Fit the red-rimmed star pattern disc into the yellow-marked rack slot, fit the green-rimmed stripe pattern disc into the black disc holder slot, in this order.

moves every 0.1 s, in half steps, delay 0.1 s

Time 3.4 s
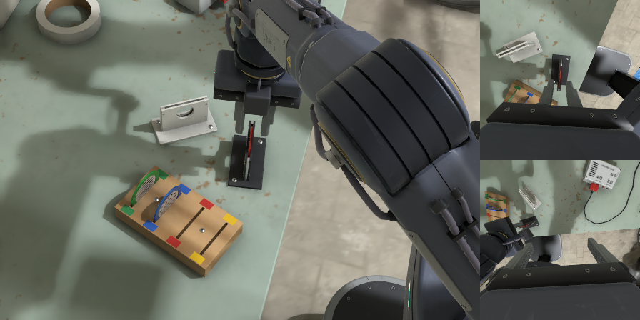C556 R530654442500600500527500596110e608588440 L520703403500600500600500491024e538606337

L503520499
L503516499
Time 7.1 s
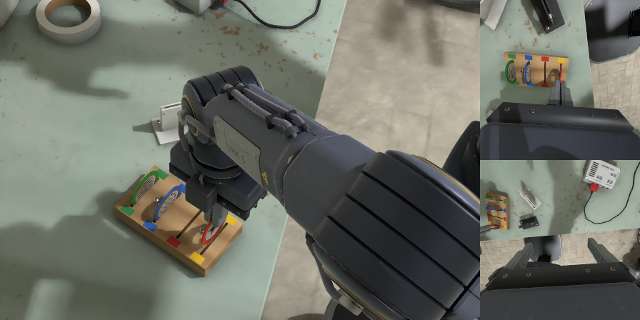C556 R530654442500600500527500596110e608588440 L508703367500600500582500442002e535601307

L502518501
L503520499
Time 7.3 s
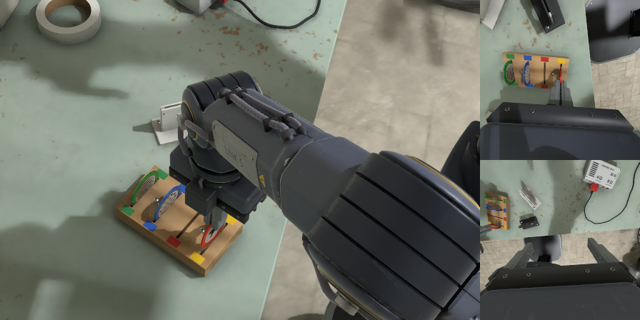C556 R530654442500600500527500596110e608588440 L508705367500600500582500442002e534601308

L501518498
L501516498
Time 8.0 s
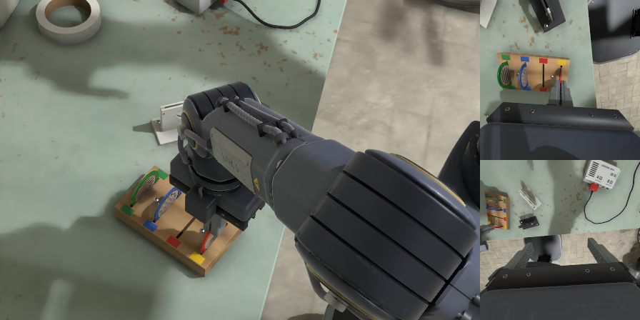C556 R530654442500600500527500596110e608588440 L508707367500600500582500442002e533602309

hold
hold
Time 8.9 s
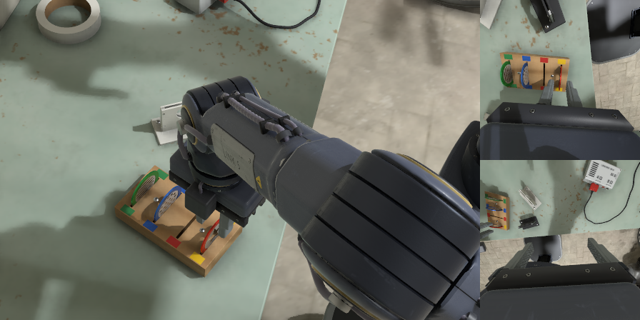C556 R530654442500600500527500596110e608588440 L508703367500600500582500442025e535600307

L464462527e486512510
L446482540
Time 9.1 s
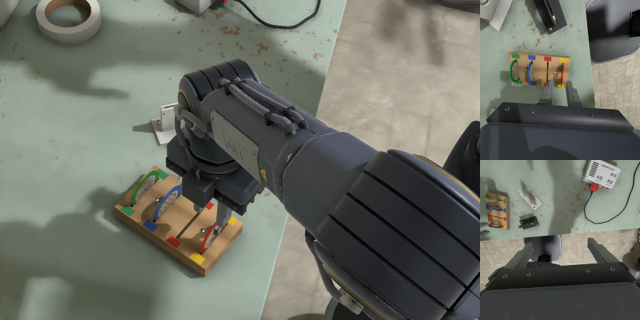C556 R530654442500600500527500596110e608588440 L505697369500600500582500442025e535601308

L430496549
L427498553
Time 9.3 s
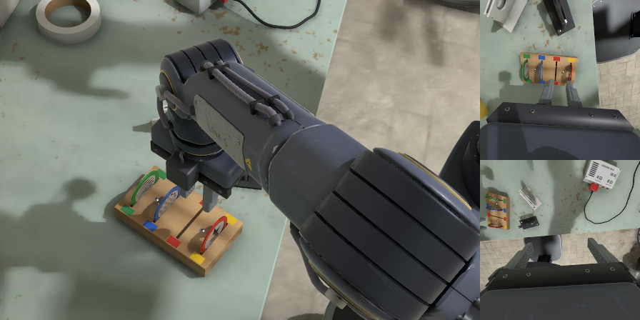C556 R530654442500600500527500596110e608588440 L499696374500600500582500442025e531605312

L432502550
L443506543
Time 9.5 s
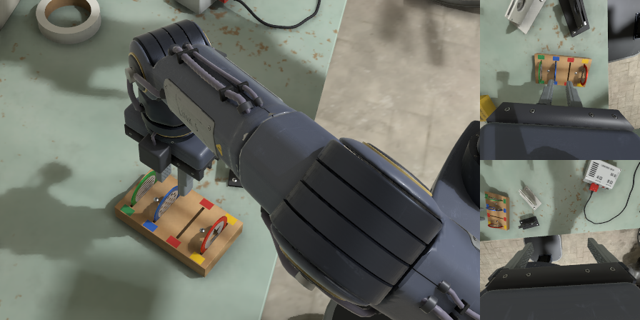C556 R530654442500600500527500596110e608588440 L491696380501600500582500442025e527610318

L462516528
L482524511
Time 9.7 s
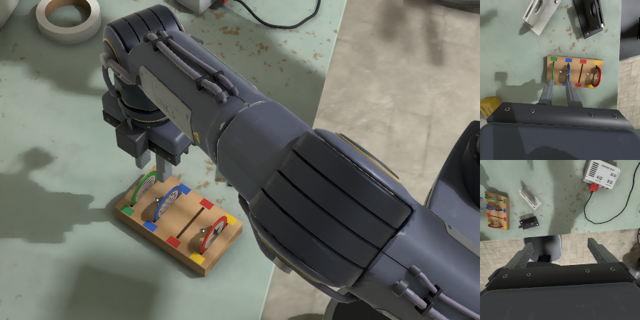C556 R530654442500600500527500596110e608588440 L485697384501600500582500442025e525614322

L495518503
hold
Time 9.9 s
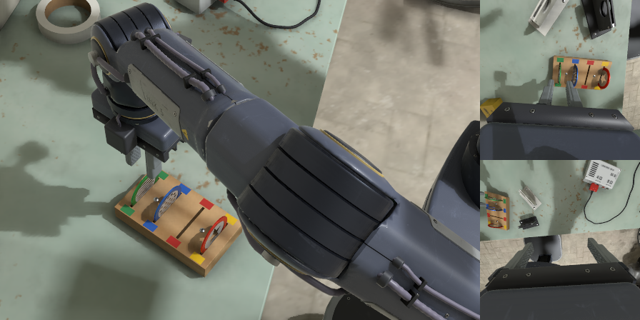C556 R530654442500600500527500596110e608588440 L484700385500600500582500442025e524615323

hold
hold
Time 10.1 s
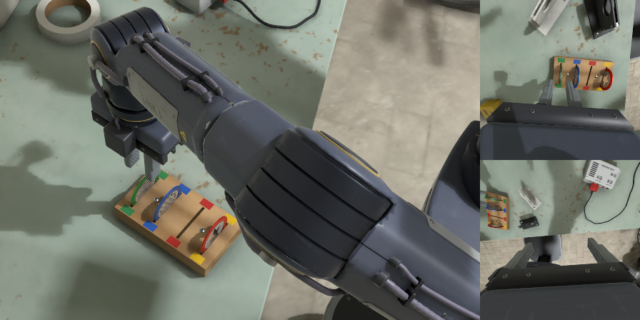C556 R530654442500600500527500596110e608588440 L484700385500600500582500442025e524615323

L501510498
L501520498
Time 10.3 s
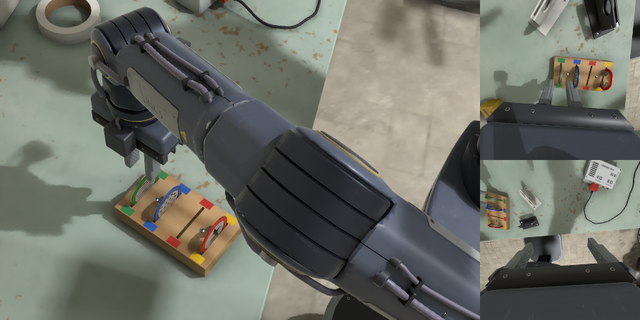C556 R530654442500600500527500596110e608588440 L484702385500600500582500442025e524615323

L503526499
L503522499
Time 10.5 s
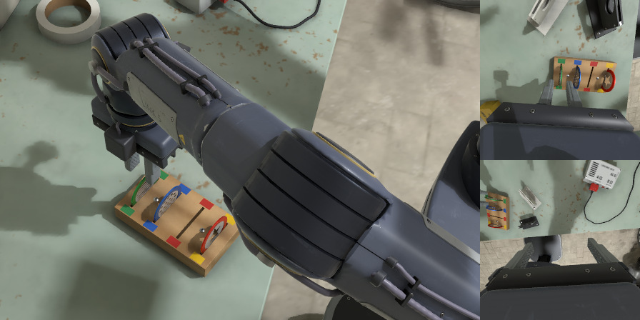C556 R530654442500600500527500596110e608588440 L484704385500600500582500442025e523617323

L501520498
L501516498
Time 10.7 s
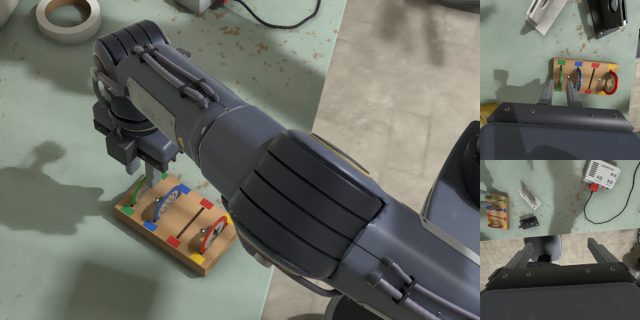C556 R530654442500600500527500596110e608588440 L484706385500600500582500442025e523617323

hold
hold
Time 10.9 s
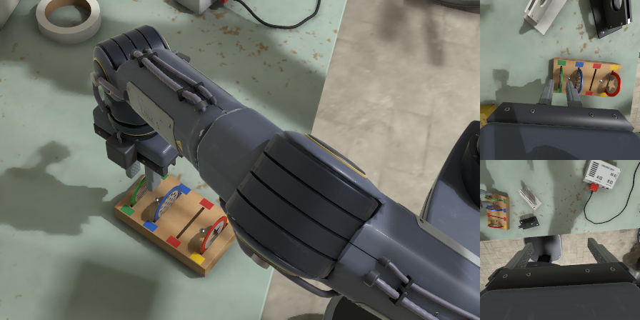C556 R530654442500600500527500596110e608588440 L484707385500600500582500442025e522618324

hold
L501498498499500502476
hold
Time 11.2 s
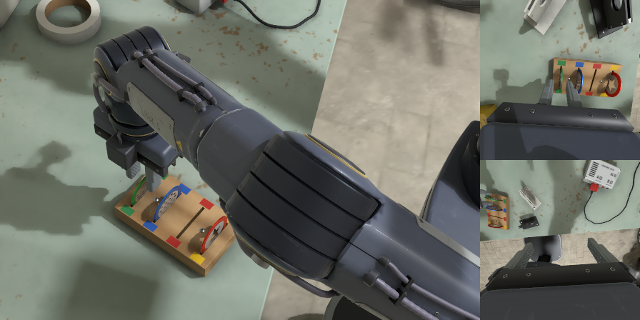C556 R530654442500600500527500596110e608588440 L484707385500600500582500442025e523618324

L503498499500500500500
hold
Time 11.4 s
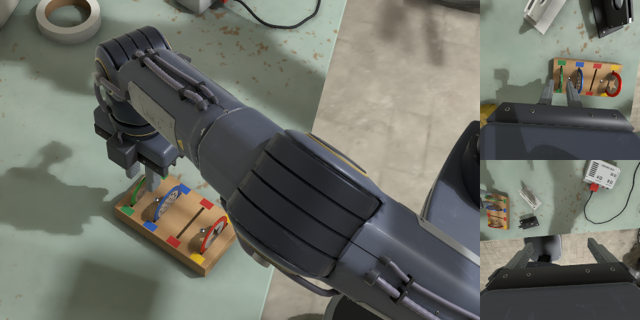C556 R530654442500600500527500596110e608588440 L484707385500600500582500442009e523618324

hold
hold
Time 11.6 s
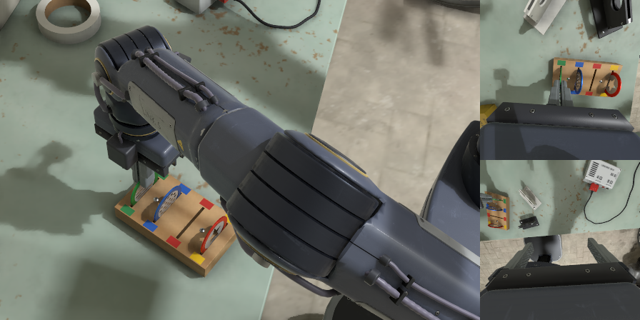C556 R530654442500600500527500596110e608588440 L484707385500600500582500442002e523618324

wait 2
L501488498
L501472498
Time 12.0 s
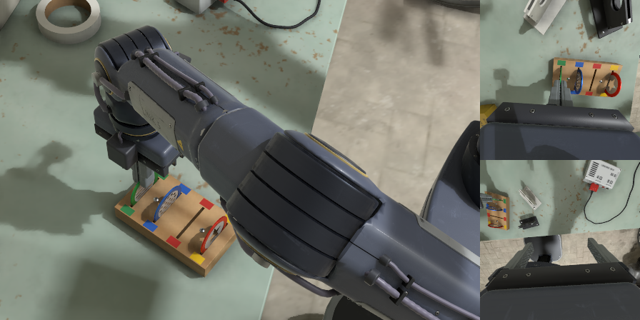C556 R530654442500600500527500596110e608588440 L484707385500600500582500442002e523618324

L501452498500498500500
L504438499500496500500
